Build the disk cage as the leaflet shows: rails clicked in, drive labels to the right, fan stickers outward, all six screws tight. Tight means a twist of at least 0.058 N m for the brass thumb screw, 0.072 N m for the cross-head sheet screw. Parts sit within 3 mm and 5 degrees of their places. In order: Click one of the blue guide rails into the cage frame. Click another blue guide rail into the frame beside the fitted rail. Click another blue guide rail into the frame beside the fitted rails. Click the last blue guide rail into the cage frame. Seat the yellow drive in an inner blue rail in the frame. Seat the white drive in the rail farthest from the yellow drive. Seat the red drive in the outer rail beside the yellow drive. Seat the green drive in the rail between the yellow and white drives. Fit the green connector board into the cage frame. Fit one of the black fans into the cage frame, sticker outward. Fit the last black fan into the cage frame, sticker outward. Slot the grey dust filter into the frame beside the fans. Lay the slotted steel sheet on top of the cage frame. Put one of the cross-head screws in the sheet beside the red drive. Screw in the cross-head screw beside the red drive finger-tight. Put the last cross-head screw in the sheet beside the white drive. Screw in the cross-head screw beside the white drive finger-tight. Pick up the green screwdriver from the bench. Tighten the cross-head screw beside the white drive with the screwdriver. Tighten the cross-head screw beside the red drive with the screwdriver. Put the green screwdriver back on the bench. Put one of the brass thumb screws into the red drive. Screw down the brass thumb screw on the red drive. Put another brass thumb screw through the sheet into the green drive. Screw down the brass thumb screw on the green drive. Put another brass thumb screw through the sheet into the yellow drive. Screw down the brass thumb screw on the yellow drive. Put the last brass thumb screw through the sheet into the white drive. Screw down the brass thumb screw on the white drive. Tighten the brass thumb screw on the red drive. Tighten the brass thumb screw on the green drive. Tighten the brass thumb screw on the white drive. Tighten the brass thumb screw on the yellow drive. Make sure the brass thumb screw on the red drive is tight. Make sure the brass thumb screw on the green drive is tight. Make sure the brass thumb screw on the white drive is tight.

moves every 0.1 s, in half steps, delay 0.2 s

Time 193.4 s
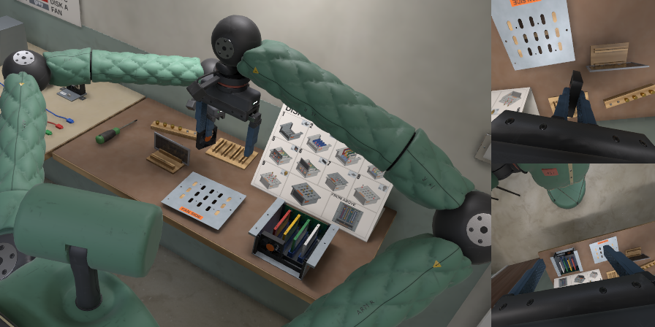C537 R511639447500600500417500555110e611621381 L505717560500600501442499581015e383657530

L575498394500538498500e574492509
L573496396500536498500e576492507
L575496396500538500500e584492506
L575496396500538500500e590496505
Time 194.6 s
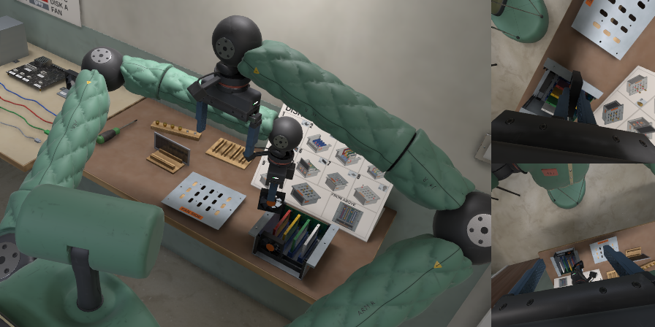C537 R511639447500600500417500555110e610621381 L555717491500600500525500597015e438649527

L560500412500532498500e589510476
L539504439500522498500e564514484
L520510469500510500500e538516494
L504508489
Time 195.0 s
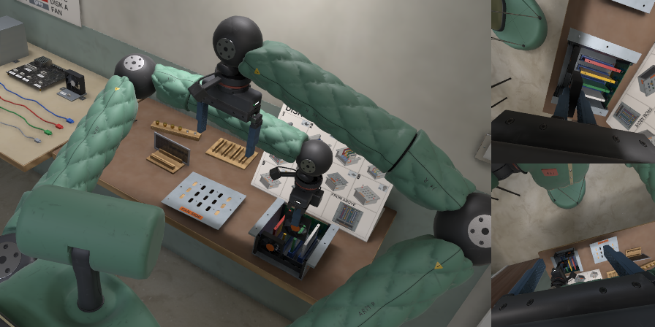C537 R512639447500600500417500555110e610621381 L570718471500600501549499587015e456649522

hold
L496496501500500498500
hold
hold
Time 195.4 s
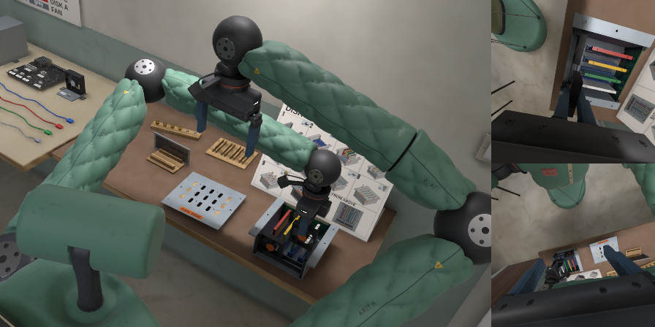C537 R511639447500600500417500555110e610621382 L572720469500600500551500586015e458650522

L498498498
hold
hold
hold
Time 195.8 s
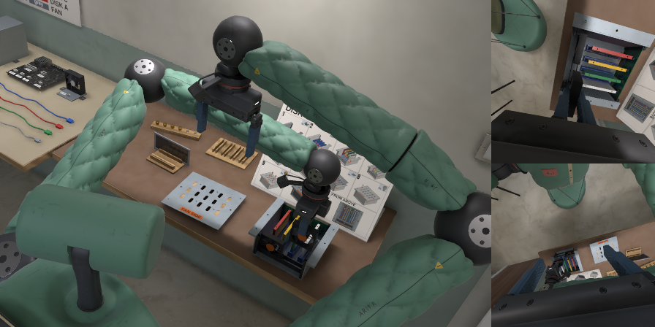C537 R512639447500600500417500555110e610621381 L572720469501600500551499586015e458650522

L492498501
hold
hold
hold
L494508501498502502500
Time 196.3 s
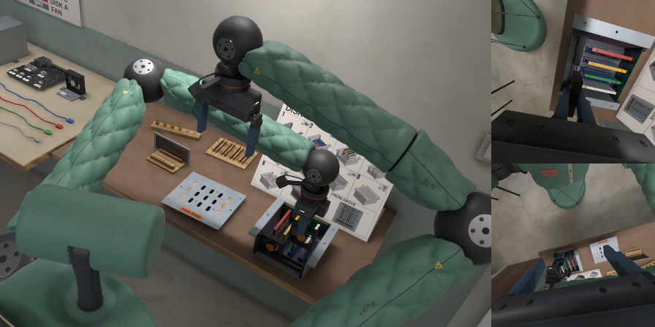C537 R511639447500600500417500555110e610621381 L571720469501600500551499586015e457650522

L492522501
L494538503
L496550501e511530508
L496554499e511532508
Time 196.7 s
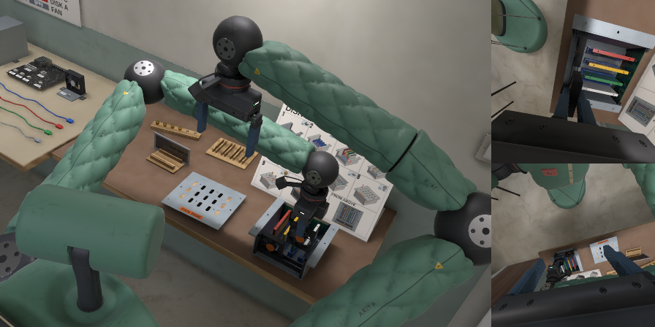C537 R512639447500600500417500555110e610621381 L570724469499600500552501586015e458653523

L498550498e511532508
L498538498
L498520498
L496508499
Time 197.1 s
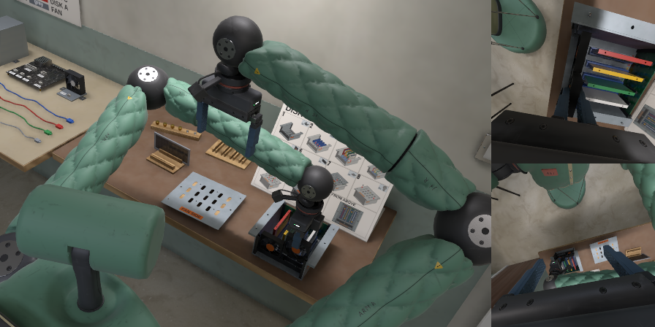C537 R512639447500600500417500555110e610621381 L570736469499600499552501586015e460658524

L496502499
L498498500
hold
hold
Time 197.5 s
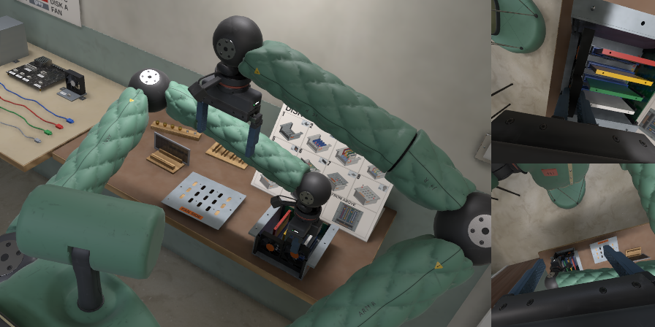C537 R511639447500600500417500555110e610621381 L570738469500600500552501586015e460659525

hold
L498500498
L500502498
L500502498
L500502500
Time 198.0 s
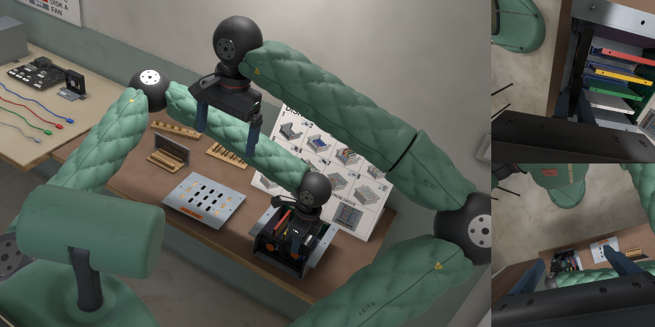C537 R512639447500600500417500555110e610621381 L570739469499600500552501586015e460659525

L498502498
L496502499
hold
L500502498
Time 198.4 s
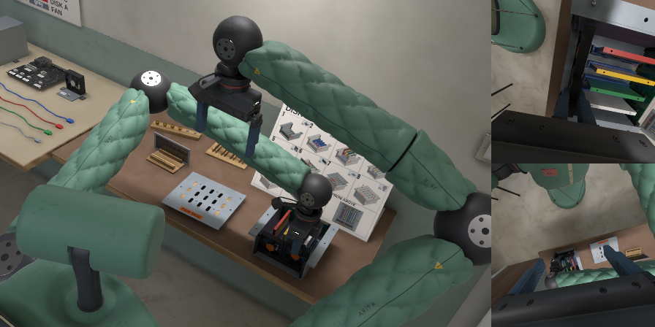C537 R511639447500600500417500555110e610621381 L571739469499600500552501586015e461659525

L500502498
hold
L498500500
L498500500
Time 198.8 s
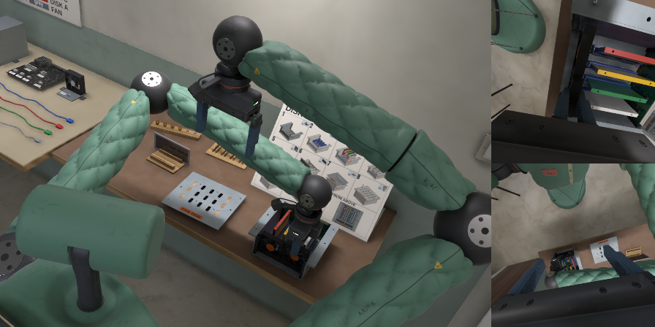C537 R512639447500600500417500555110e610621381 L571741469499600500552501586015e461660525

L498500500
hold
hold
L498504498
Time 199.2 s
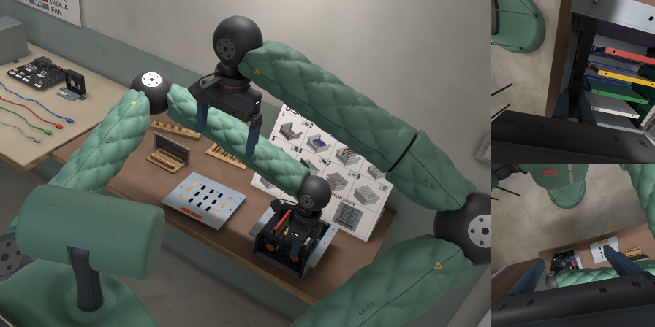C537 R512639447500600500417500555110e610621381 L571741469499600499552501586015e461660525

L498510498
L498510500
L498506500
hold
hold
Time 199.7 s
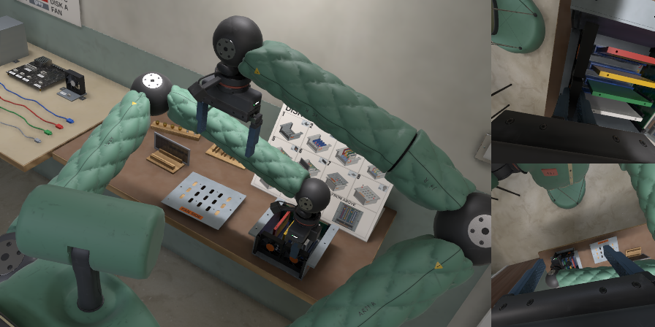C537 R512639447500600500417500555110e610621381 L571743469499600499552501586015e461662525

L498500498500500500510
L498500498500500500507
hold
L498496500
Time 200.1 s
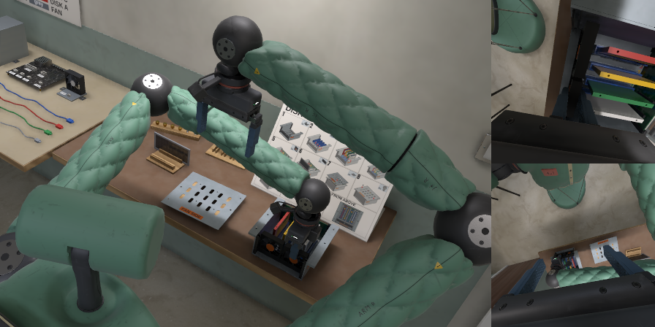C537 R512639447500600500417500555110e610621381 L571744469499600499551501586025e461662525

hold
hold
hold
hold
hold
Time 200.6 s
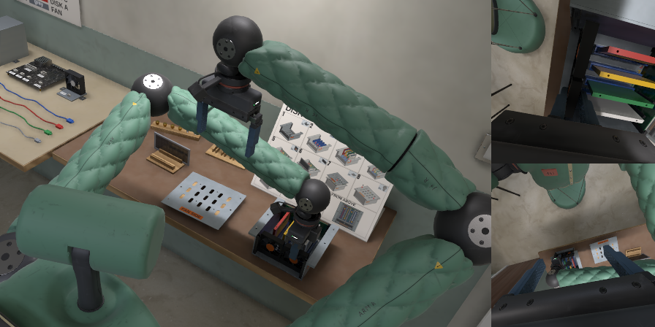C537 R512639447500600500417500555110e610621381 L571744469499600499552501586022e461662525

hold
L496464499e497486496
L491430505e485472496
L468424531e453476509
L442440561e421490524
L425464580e405502530
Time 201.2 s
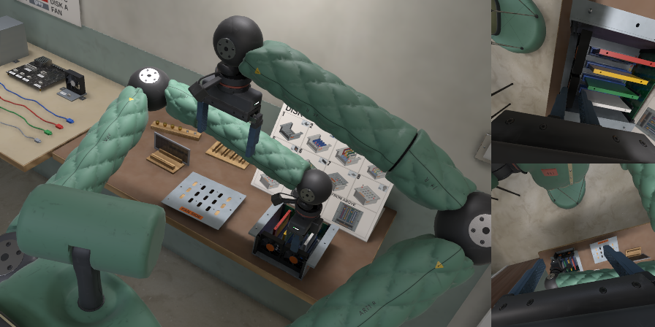C537 R512639447500600500417500555110e610621382 L568733472499600500552501586022e455656525

L417482591500500500500e398514534
L415494592e398524532
L415496592e399524525
L416494589e400526521
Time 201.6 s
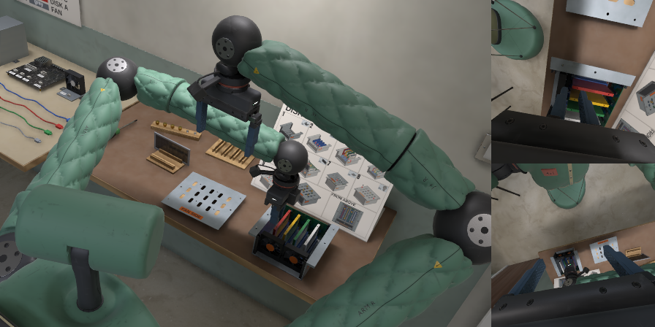C537 R511639447500600500417500555110e610621381 L551728491500600499552501586022e432657532

L416494588e403522515
L416496589e404524510
L416494589e408528508
L416494589e411526503
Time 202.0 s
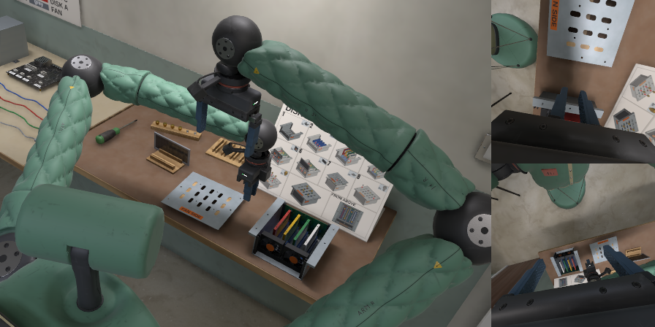C537 R511639447500600500417500555110e610621381 L532727512500600499552501586022e409661535

L418494587e417528500
L417494591e419526496
L418494589e426524493
L420494587502502500500e432526492
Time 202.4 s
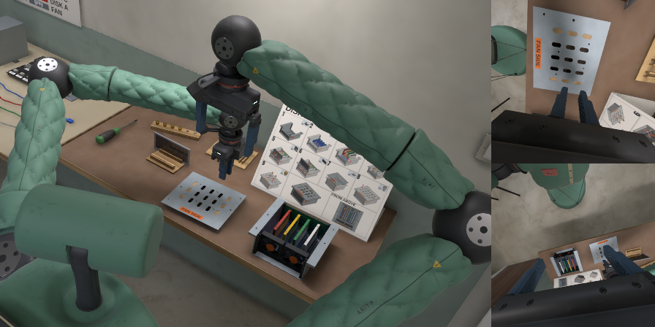C537 R511639447500600500417500555110e610621381 L513727532500600499552501586022e387666534

L418492587e436526491
L418492589e444524490
L417494591e448526490
L416494589e454522489
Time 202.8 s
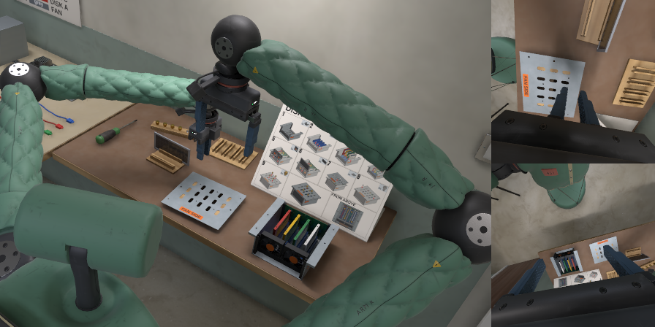C537 R511639447500600500417500555110e611621381 L495726552500600499553500585022e370670531

L420494587e460520490
L427494580e466518491
L430494575e475516494
L450494554e488514498
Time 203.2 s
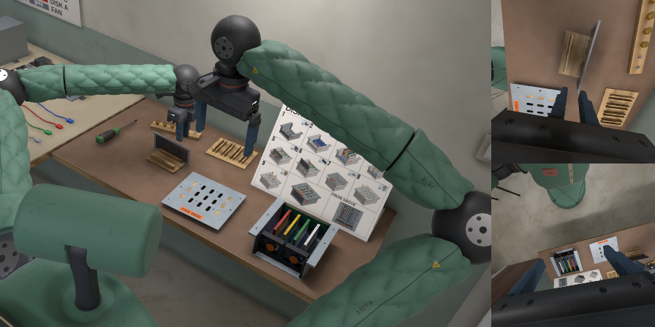C537 R511639447500600500417500555110e611622381 L477726572500600499553500585022e359675528

L470494531e498506500
L488494514
hold
L501498496
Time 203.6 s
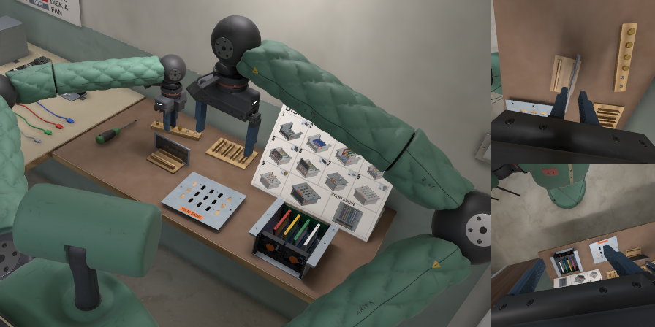C537 R511639447500600500417500555110e611622381 L469725581500600499552500585022e355676527

L499498496
hold
hold
hold
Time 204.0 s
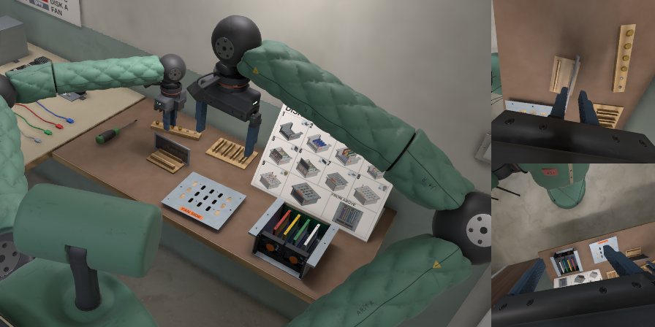C537 R511639447500600500417500555110e611622381 L469725581500600500552500585022e355676526

hold
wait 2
L503496495
L505494493
hold
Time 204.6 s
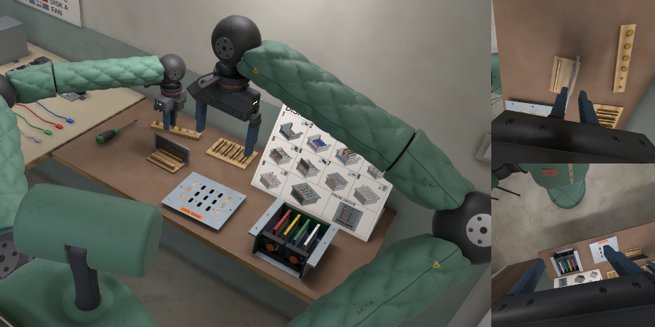C537 R511639447500600500417500555110e611622381 L470725581500600500552500585022e355676527

hold
hold
L505518493
L510540488
L512548488500502500500
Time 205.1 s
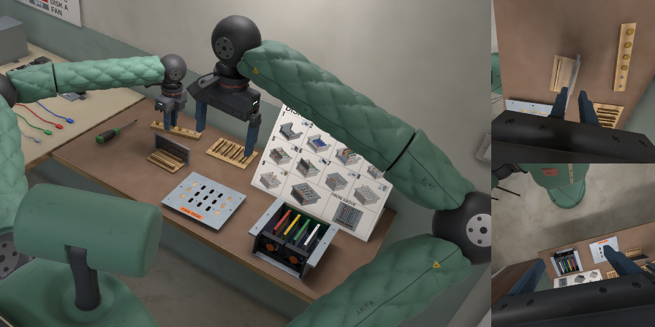C537 R511639447500600500417500555110e611622381 L470725581500600500552500585022e356677527

L510544488
L505540491e509512507
L501532494
L499518496
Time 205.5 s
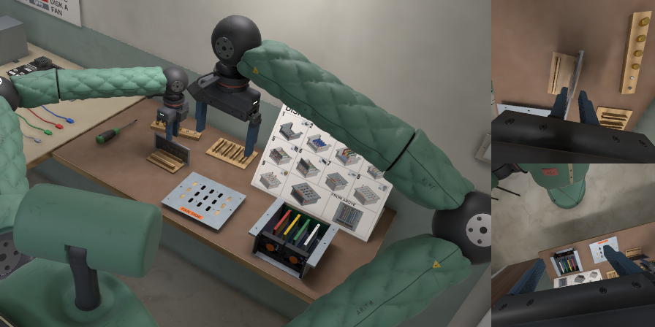C537 R511639447500600500417500555110e611622381 L472736579500600500553500585022e356680528

hold
hold
hold
L502496498502500500478
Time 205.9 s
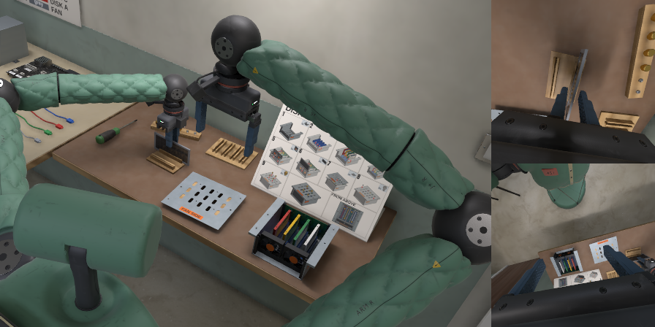C537 R511639447500600500417500555110e611622381 L472740578500600500553500585022e356681528

hold
hold
hold
hold
hold
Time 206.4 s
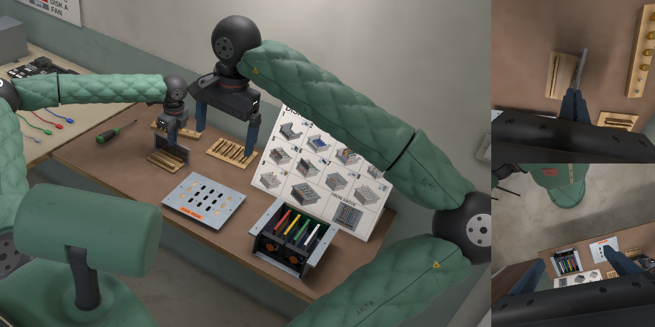C537 R511639447500600500417500555110e611622381 L472740578500600500553500585003e356681528

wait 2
L499462496
L503426493
L513404482e523466503
L529402463e531458503
L549422436e540464508
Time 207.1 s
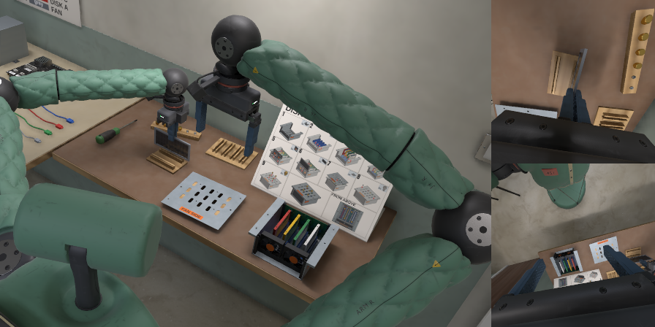C537 R511639447500600500417500555110e611622381 L473731578500600500553500585003e357677527

L568454415e548472513
L575482408e555478516
L578494401e561482517
L574496404498498500500e563482517
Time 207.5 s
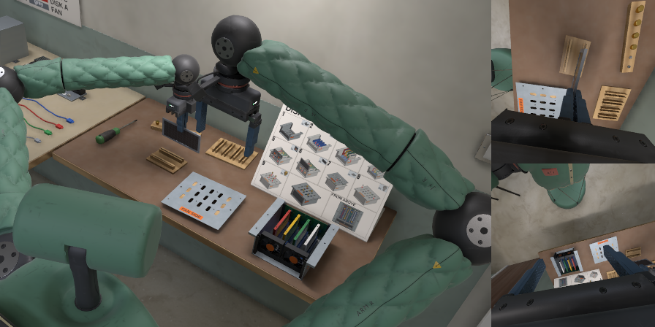C537 R511639447500600500417500556110e611622381 L485717563500600501553499585003e365669529

L576496404e569480516
L576496402e573480515
L578496401e579482514
L576496404e583480512
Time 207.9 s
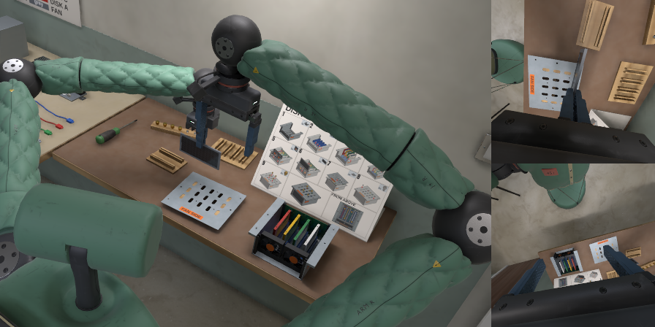C537 R511639447500600500417500555110e611622381 L502717542500600500552500585003e378664531

L576498402e586480509
L576496404e590480507
L578496401500498500500e596478504
L576496402e599480501
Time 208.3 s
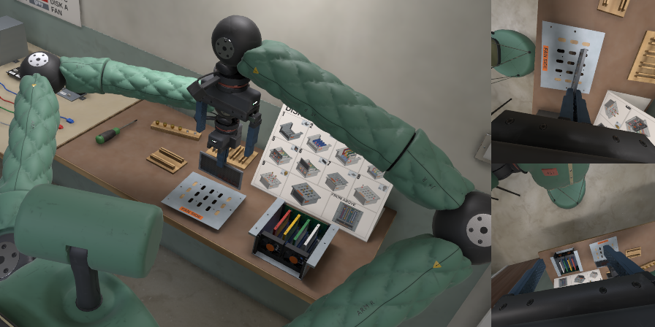C537 R511639447500600500417500555110e610622381 L518717521499600500552500585003e396658533

L576496404e601484497
L575496406e602486493
L576496404e607484488
L575496406500500498500e605486484
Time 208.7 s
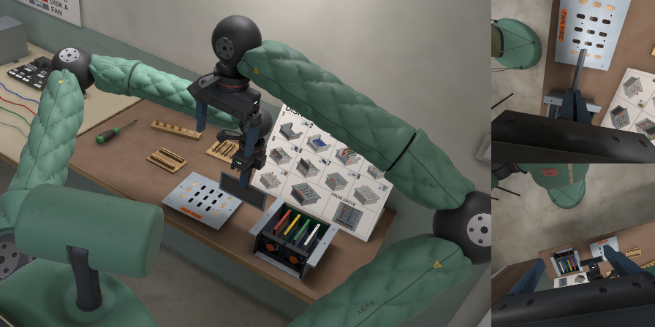C537 R511639447500600500417500555110e610621381 L536717500499600500552500586003e418652531

L575496406e604490480
L569496411e600492477
L561498422e588496477
L540504445500498498500e566502482
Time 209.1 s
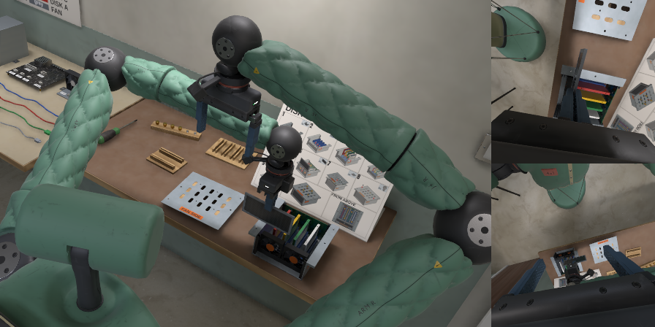C537 R511639447500600500417500555110e610621381 L553716479499600501552500586003e440647526

L518510471
L505506491
L498502498
hold
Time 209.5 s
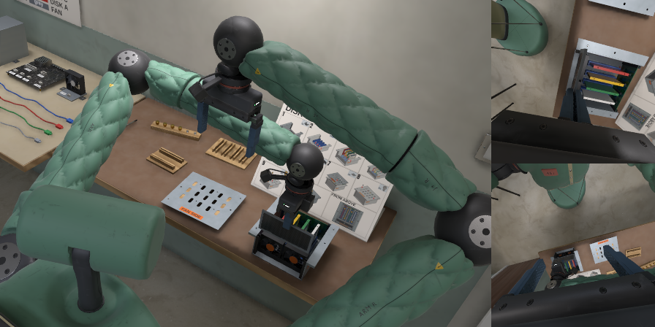C537 R512639447500600500417500555110e610621382 L561718469500600501551500586003e448646523

hold
hold
hold
hold
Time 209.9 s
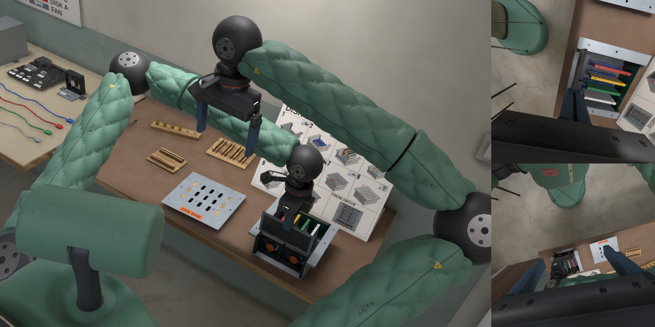C537 R511639447500600500417500555110e610621381 L561718469500600500551500586003e448646523

L494498501
hold
L496496501
L496496501
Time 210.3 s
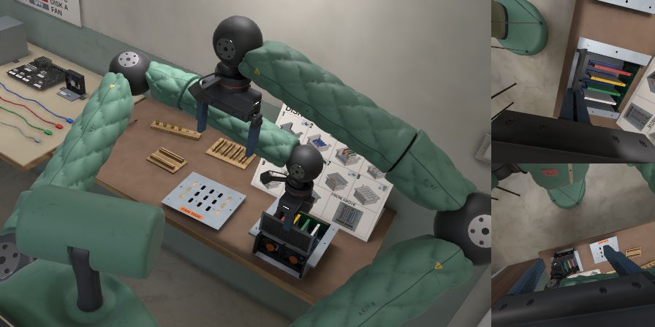C537 R512639447500600500417500555110e610621381 L561718469500600500551500586003e448647524

hold
L498498498
L500504498498500500500
L499512496498502500500
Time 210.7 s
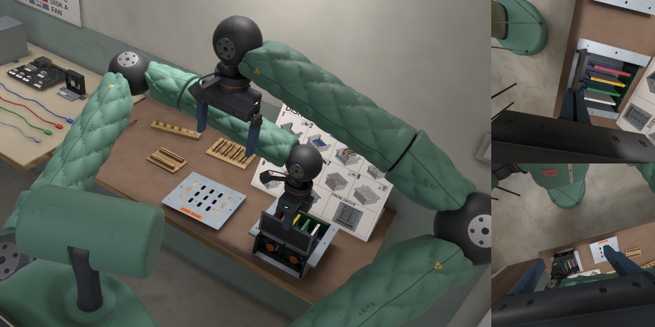C537 R511639447500600500417500555110e610621381 L560718470500600500551500586003e448647524

L497512496
L498506498500500500500
L498504498
L498506498
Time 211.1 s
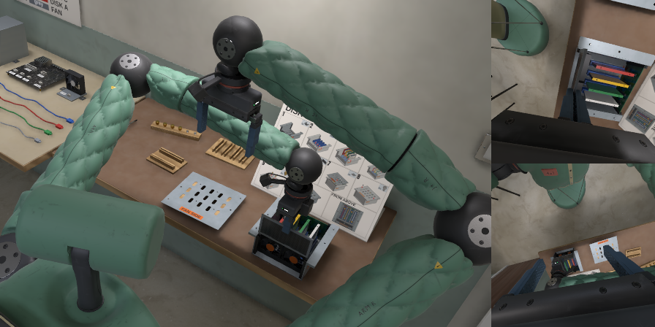C537 R512639447500600500417500555110e610621381 L561721469500600499551501586003e449648524

L498504498
hold
hold
L496502499
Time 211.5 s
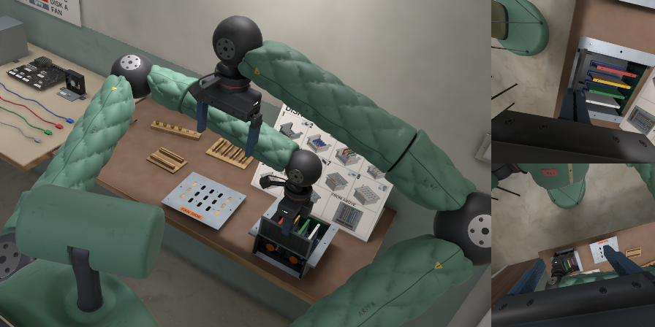C537 R511639447500600500417500555110e610621381 L561722469500600499551501586003e449649524

L496506499
L498506498
L498504500
hold
L496502499
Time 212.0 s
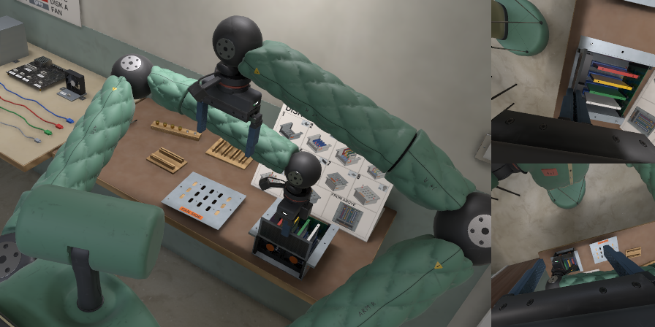C537 R511639447500600500417500555110e610621381 L561724469500600499551501586003e449650525

hold
L497500496
L498500498e508504499
L498502498
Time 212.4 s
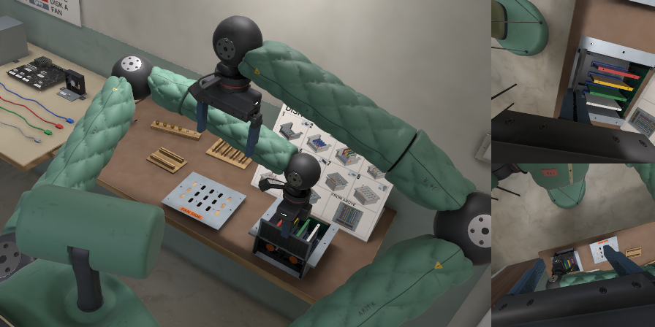C537 R511639447500600500417500555110e610621381 L560725469500600500551500586003e449650525

hold
L498502498
hold
hold
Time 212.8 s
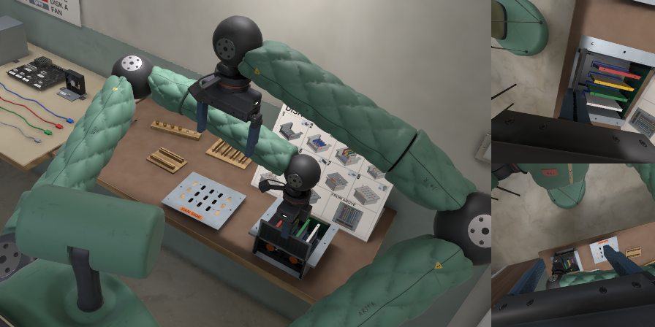C537 R511639447500600500417500555110e610621381 L561725469500600500551500586003e450650525

hold
L496514499
L496534499
L498542500
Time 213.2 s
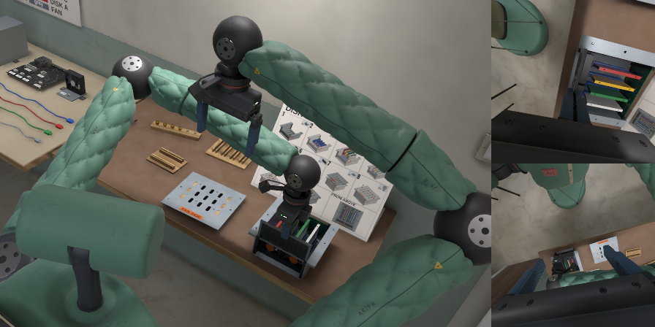C537 R511639447500600500417500555110e610621381 L561726469500600500551500586003e450651525

L498542500e511528508
L498542498
L498538498
L498528498
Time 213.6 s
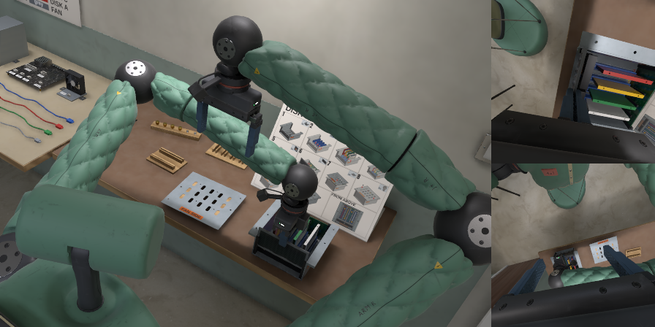C537 R512639447500600500417500555110e610621381 L561735469500600499551501586003e451654526

L496518499
L496508499
hold
hold
